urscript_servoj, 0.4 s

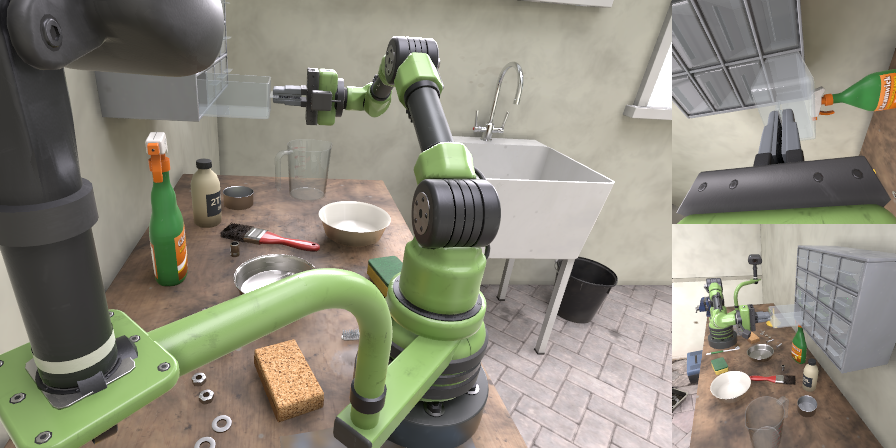R joints 42 53 69 58 106 -66, 428 -144 324, 71 71 0, 0 0 -100, 2. Camera -161 422 466, 55 -71 -44, -77 -63 7
servoj([0.7299, 0.9297, 1.2019, 1.0146, 1.8460, -1.1453])
rq_move(248)

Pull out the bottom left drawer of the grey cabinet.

rq_move(183)
